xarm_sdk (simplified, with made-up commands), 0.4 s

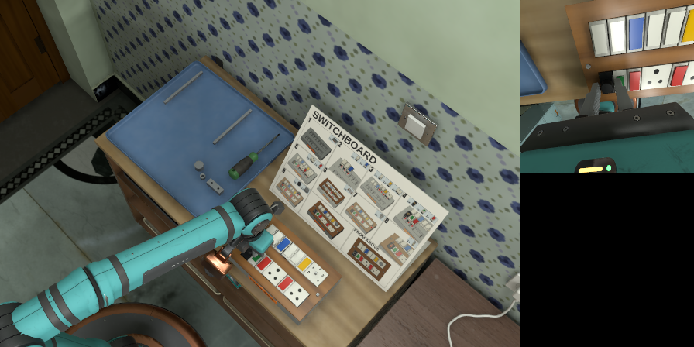R 470 -156 72, 0 0 -100, -6 -100 0, 26. Camera 33 -493 1500, 39 27 -88, 58 -82 0
arm.set_servo_cartesian([470.0, -156.4, 71.8, -179.9, 0.0, -3.6])
arm.set_gripper_position(203)

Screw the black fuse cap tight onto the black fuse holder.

arm.set_servo_cartesian([469.8, -157.0, 71.7, -179.8, 0.0, 55.3])
arm.set_gripper_position(252)
